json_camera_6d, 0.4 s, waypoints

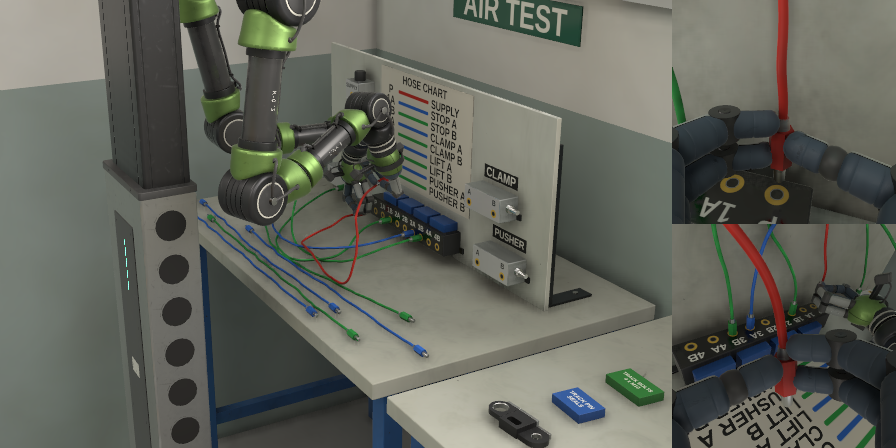R 100 -91 2257, -4 42 91, -61 -73 31, 3, tips 0 -9 126, 12 10 131, -12 12 132. L 57 -22 2587, 12 98 14, -43 -8 90, 4, tips 0 9 126, 12 -11 130, -12 -13 131. Base. Camera 1776, -1 -94 -35
{"right": {"position": [0.100, -0.091, 2.257], "rotation": [-0.794, 0.537, -0.286, -0.607, -0.731, 0.312], "gripper": 0.003, "thumb": [0.000, -0.009, 0.126], "index": [0.012, 0.010, 0.131], "middle": [-0.012, 0.012, 0.132]}, "left": {"position": [0.057, -0.022, 2.587], "rotation": [-0.897, 0.167, -0.410, -0.427, -0.075, 0.901], "gripper": 0.004, "thumb": [0.000, 0.009, 0.126], "index": [0.012, -0.011, 0.130], "middle": [-0.012, -0.013, 0.131]}, "base": [0.000, 0.000, 0.000]}

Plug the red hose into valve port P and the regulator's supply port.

{"right": {"position": [0.100, -0.091, 2.257], "rotation": [-0.794, 0.536, -0.286, -0.606, -0.732, 0.312], "gripper": 0.000, "thumb": [0.000, 0.004, 0.116], "index": [0.012, -0.004, 0.122], "middle": [-0.012, -0.004, 0.121]}, "left": {"position": [0.070, -0.026, 2.594], "rotation": [-0.906, 0.128, -0.404, -0.415, -0.077, 0.906], "gripper": 0.000, "thumb": [0.000, -0.005, 0.117], "index": [0.012, 0.002, 0.122], "middle": [-0.012, 0.002, 0.122]}, "base": [0.000, 0.000, 0.000]}
